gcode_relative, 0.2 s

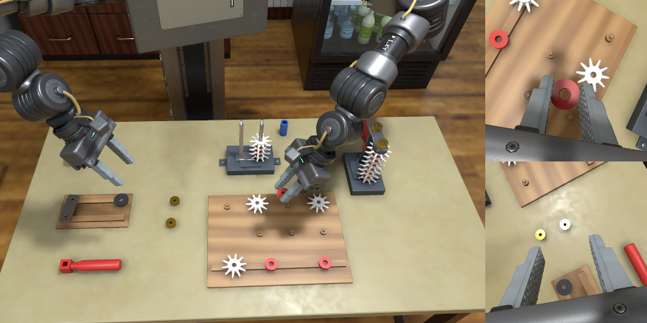R 485 -262 999, 25 43 -87, 87 -50 0, 47. L 573 72 900, 2 -50 -87, -100 -3 -1, 27. Base. Camera 1020 -176 1672, -57 19 -80, 29 96 2

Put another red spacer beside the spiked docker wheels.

T2 G91 G1 X-43.3 Y2.3 Z20.7 A-0.2 B-0.2 C-5.6 S0.3
